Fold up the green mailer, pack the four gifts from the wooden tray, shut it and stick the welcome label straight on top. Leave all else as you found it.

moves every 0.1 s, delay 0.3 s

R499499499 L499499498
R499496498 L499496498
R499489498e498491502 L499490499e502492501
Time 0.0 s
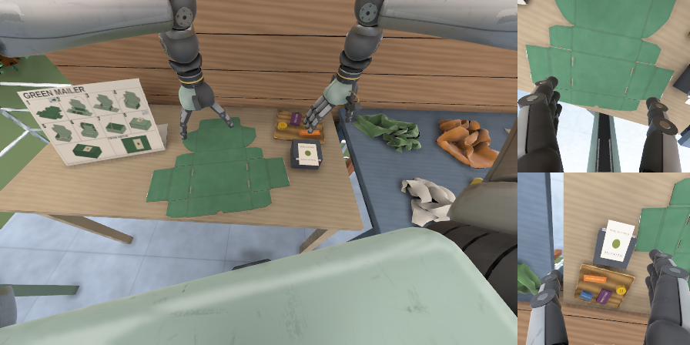C556 R560598368500600500402500479126t500425645i523574647m500574647r477574647e606517310 L459596359500600500598500521126t500576645i523426647m500426647r477426647e416514298 E488556

R499481498e498482502 L499482499e502483502
R499476499e497477502 L499476498e502479502
R500477498e497479502 L499477498e502480501
R499481499e498481502 L499482499e502482502
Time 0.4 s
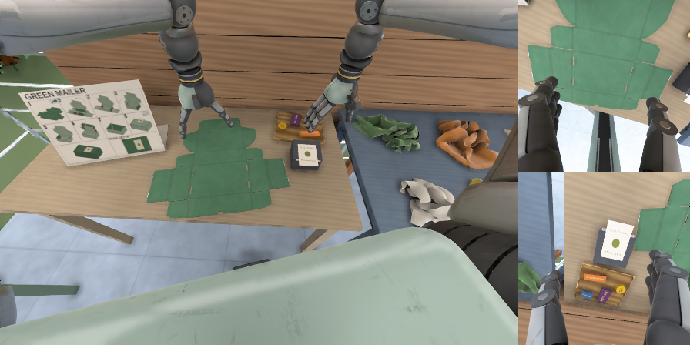C557 R560597367499600500402499479126t500425645i523574647m500574647r477574647e606518310 L459596359500600500598500521126t500576645i523426647m500426647r477426647e416515298 E488556

R499489499e498489502 L500490499
hold
hold
hold
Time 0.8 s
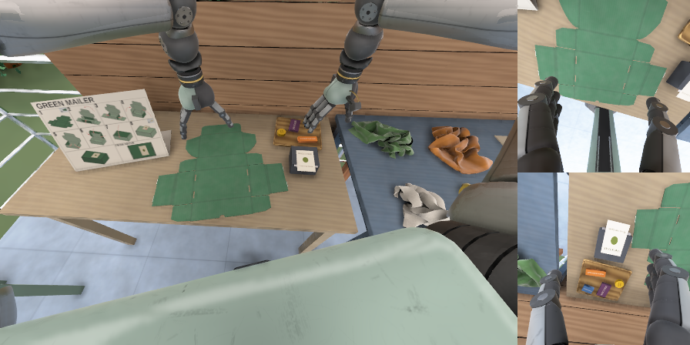C556 R560598368499600500402499479126t500425645i523574647m500574647r477574647e606517311 L459596359500600500598500521126t500576645i523426647m500426647r477426647e416514298 E488556

hold
hold
B499504497
B495514488
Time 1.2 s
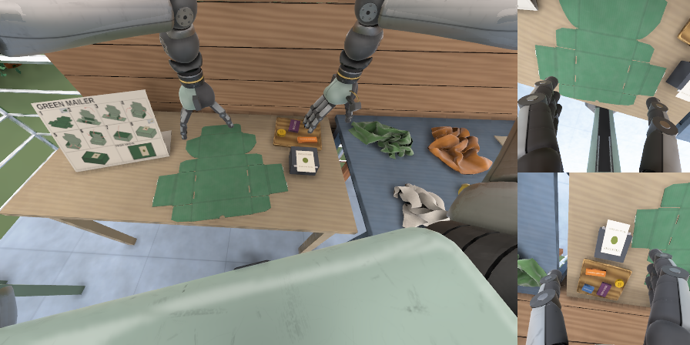C557 R560598367499600500402499479126t500425645i523574647m500574647r477574647e606517310 L459596359500600500598500521126t500576645i523426647m500426647r477426647e416514298 E488556

B491527477
B487539468
B484549460
B482555455
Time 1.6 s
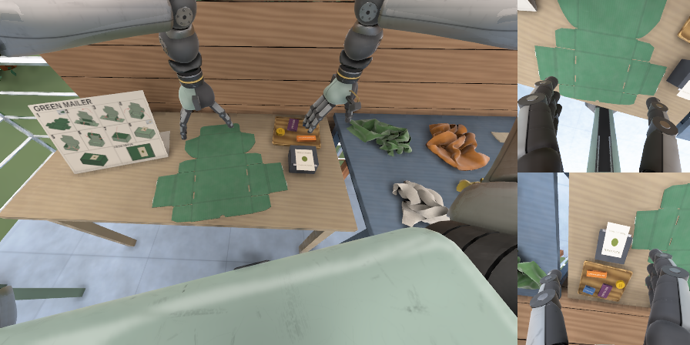C557 R559598367499600499402499479126t500425645i523574647m500574647r477574647e605517311 L458596358500600500598500521126t500576645i523426647m500426647r477426647e415514297 E488556

B482557453
B483555455
B484550458
L500500500 B487540466
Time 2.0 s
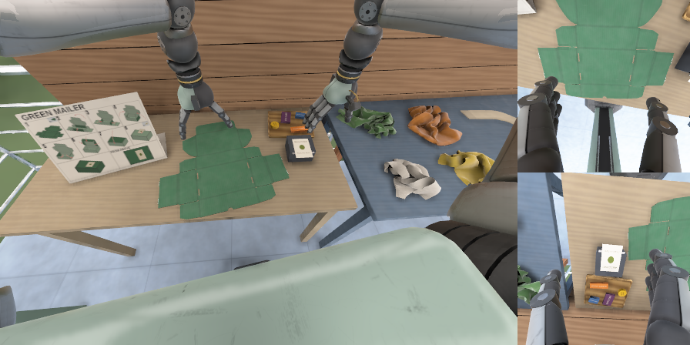C556 R559597367500600500402500479126t500425645i523574647m500574647r477574647e607517314 L459596359500600501598500521126t500576645i523426647m500426647r477426647e417514298 E488556

B491529476
B495515487
hold
hold
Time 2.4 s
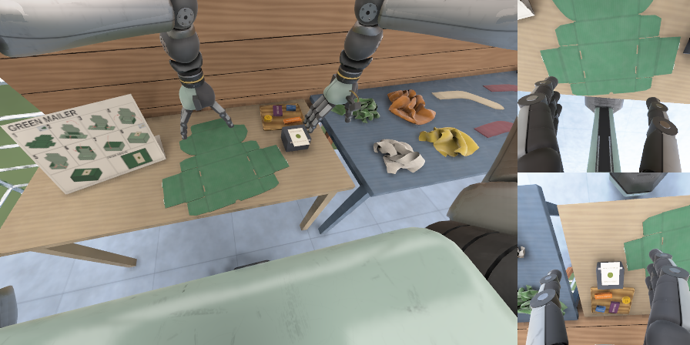C556 R560597368500600500402500479126t500425645i523574647m500574647r477574647e607517313 L459596359500600500598500521126t500576645i523426647m500426647r477426647e418514299 E488556

hold
hold
hold
hold
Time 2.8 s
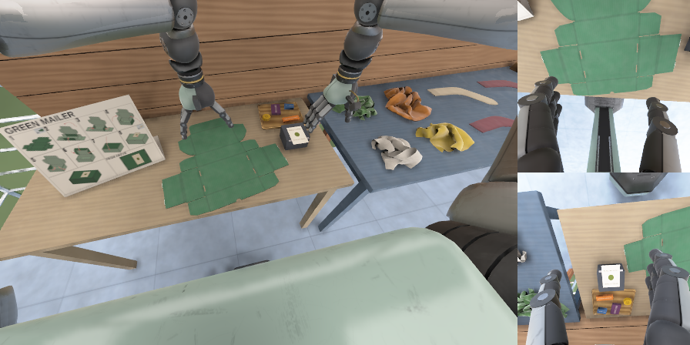C557 R560598368499600500402499479126t500425645i523574647m500574647r477574647e605517310 L459596359500600500598500521126t500576645i523426647m500426647r477426647e416514298 E488556

hold
hold
hold
hold
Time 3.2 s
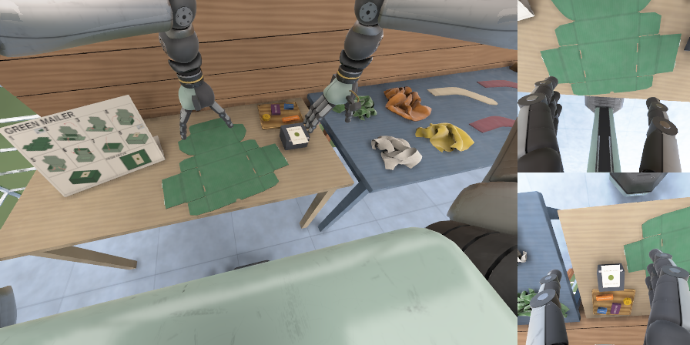C556 R560597368500600500402500479126t500425645i523574647m500574647r477574647e606517311 L459596359500600500598500521126t500576645i523426647m500426647r477426647e416514298 E488556

E508496
E527485
E546474
E551471
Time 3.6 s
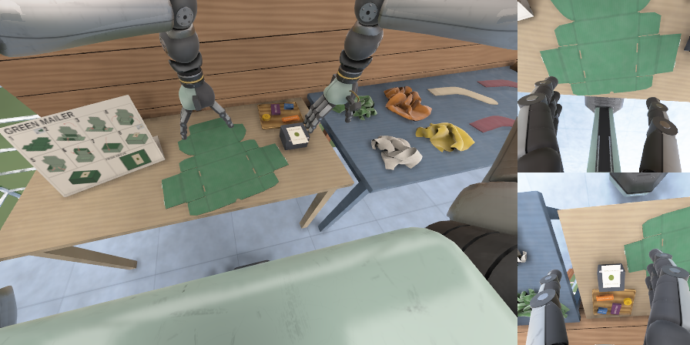C556 R560598367499600500402499479126t500425645i523574647m500574647r477574647e606517310 L459596359500600500598500521126t500576645i523426647m500426647r477426647e416514298 E488556

E536479
hold
hold
hold
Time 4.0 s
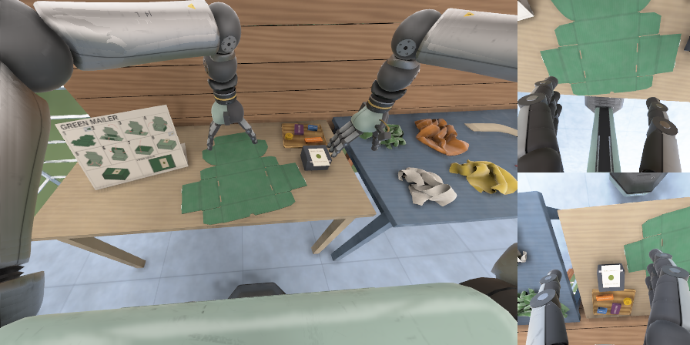C552 R580599356499600500400499494126t500425645i523574647m500574647r477574647e617519292 L479598362500600500600500506126t500576645i523426647m500426647r477426647e427515308 E496551

hold
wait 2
R487508509503498503500t500502500i500498500m500498500r500498500e495498505 L489511503498481494500e486502499
R476518519506496506500t500505500i500495500m500495500r500495500e493502509 L480523507496463488500e468506498
R471522523506496507500t500508500i500492500m500492500r500492500 L474528508494456485500e456519499
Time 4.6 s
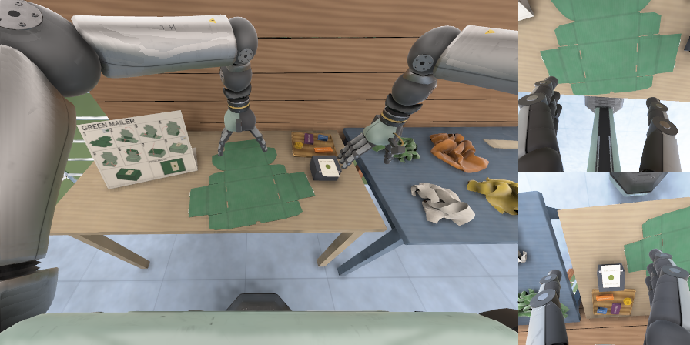C549 R587600350499600500400499500126t500425645i523574647m500574647r477574647e620520284 L487599363500600500600500500126t500576645i523426647m500426647r477426647e433516312 E500549

R471521523507496508500t500510500i500490500m500490500r500490500 L475527508494456485500
R472522522507496508500t500510500i500490500m500490500r500490500 L477527507495455486500
R474522521507496508500t500508500i500489500m500489500r500489500 L478527506495456486500
R474522522508495508500t500507499i500489499m500489499r500489499 L478526505495456486500
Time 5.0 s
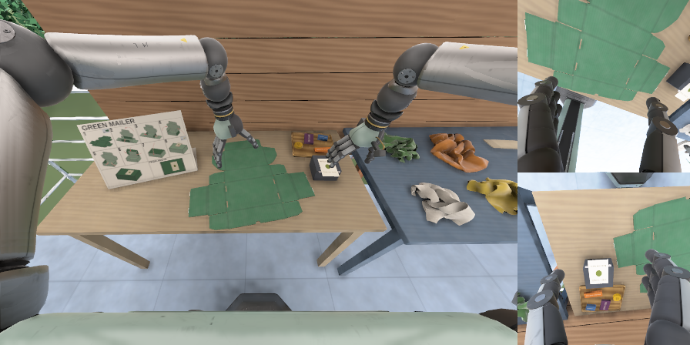C549 R579606357492600506400493496121t500430645i523568647m500568647r477568647e618521287 L481606366514599498590488543126t500576645i523426647m500426647r477426647e420520312 E500549

R474521522508495508500t500506499i500489499m500489499r500489499 L480525504494456486500
R473522522507496508500t500506500i500490500m500490500r500490500 L482524501492456485500
R473522522507496508500t500507499i500489500m500489500r500489500 L486522498491457485500
R474523522507495508500t500509499i500494500m500494500r500494500 L488520497490457485500
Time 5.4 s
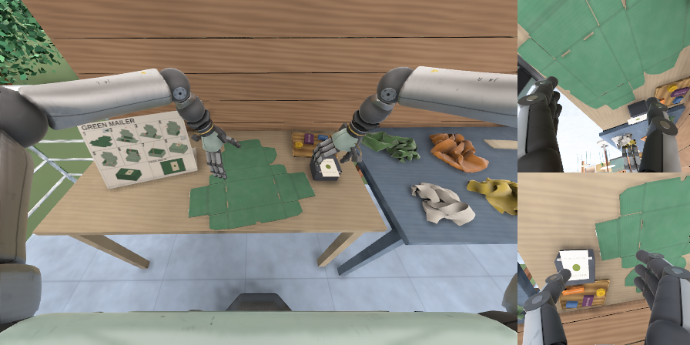C549 R566618368479596516403481487095t500441645i523553647m500553647r477553647e617528292 L471620369536593508531480593126t500576645i523426647m500426647r477426647e399536308 E500549

R474523522508495508500t500510500i500495500m500495500r500495500 L489518497489457485500
R475523522508496509500t500510500i500497500m500497500r500497500 L488516500489457484500
R475523522507496509500t500501500 L486515504489458484500
R475523522507496508500t500512499i500491499m500491499r500491499 L482514508489458484500
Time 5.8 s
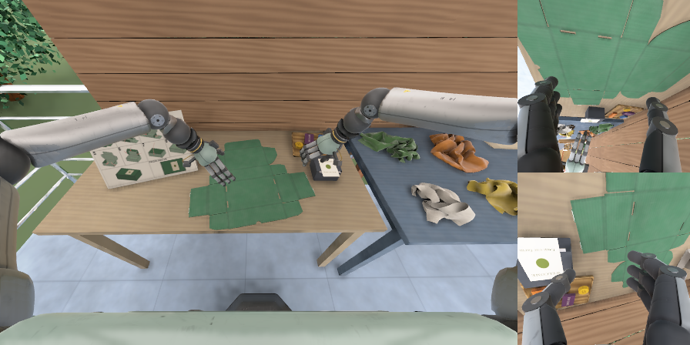C549 R555628379467592522407471478077t500449645i523543646m500543646r477543646e614536297 L465629369546586523464495593126t500576645i523426647m500426647r477426647e384551299 E500549

R475524522507496507500t500499500i500499500m500499500r500499500 L479515511489458484500e491516487
R478526520507496507500t500503500 L477518513490462486500e494514490
R481529517506497506500t500501501 L478522513491467488500e498515494
R488534513504498504500t500502500 L483531511494476491500e503517499
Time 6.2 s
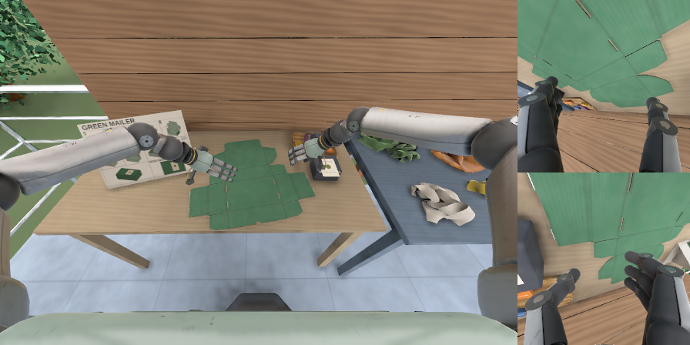C549 R543638389454584529412463469063t500457645i523537646m500537646r477537646e609547303 L458636373546580539417523551126t500576645i523426647m500426647r477426647e376562291 E500549

R493536508 L490536508497486495500
R498524503501500501500 L495525504499494498500
R500507500
L501498498
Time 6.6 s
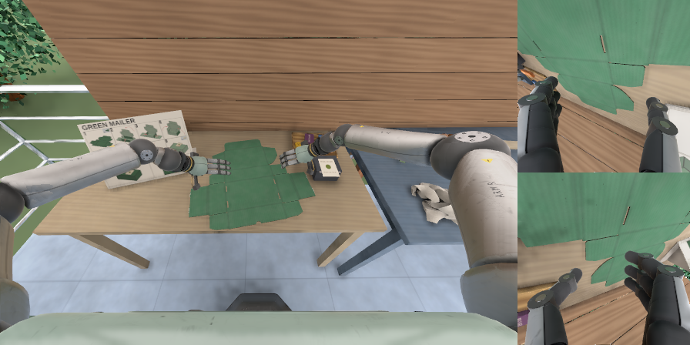C549 R536652396447579532417459463064t500458645i523539646m500539646r477539646e602558308 L449648378540578548409541509126t500576645i523426647m500426647r477426647e374568287 E500549

hold
R500499499
hold
R499504498 L501505498
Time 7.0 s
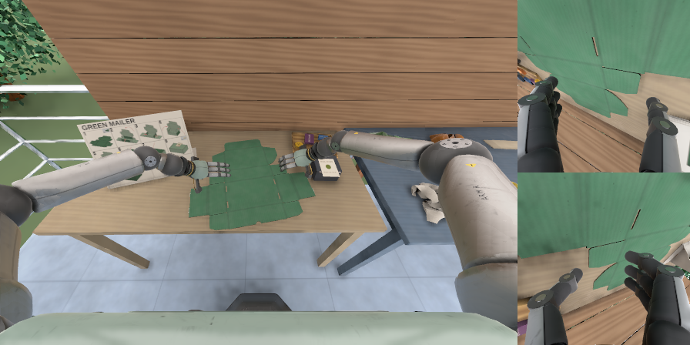C549 R536656397447578532417458463063t500458645i523539646m500539646r477539646e599563308 L449652379539578549409542506126t500576645i523426647m500426647r477426647e375571287 E500549

R497511496 L503514496
R496514495 L504519495
R497512495 L504516496
R500507497 L502509496
